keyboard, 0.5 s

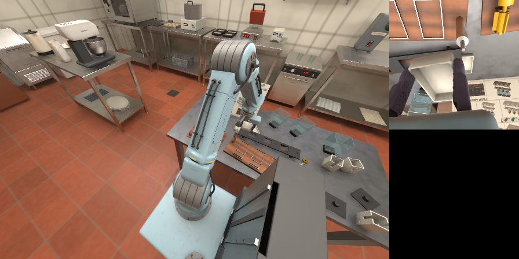R 283 571 522, 0 100 0, -89 0 45, 55. Base. Camera 777, 0 76 65, 100 0 0

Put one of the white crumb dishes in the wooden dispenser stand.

> d7 f101 s35 e9 x9
